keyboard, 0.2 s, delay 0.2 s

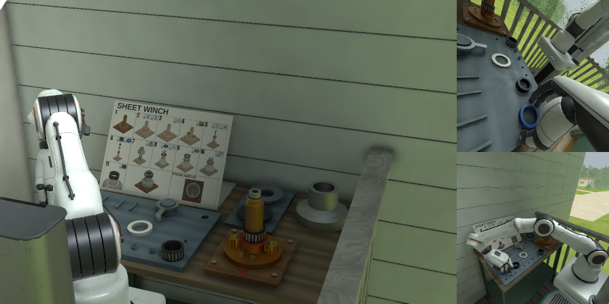R -469 909 1546, -1 100 1, 35 1 -94, 72, tips 22 20 177, 34 113 178, 9 113 178, -14 57 94, -30 55 85. Base. Camera 952, 0 42 91, 100 -1 0

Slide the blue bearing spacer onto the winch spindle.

> x16 thumb 0 3 0 index 0 -4 0 middle 0 -5 0
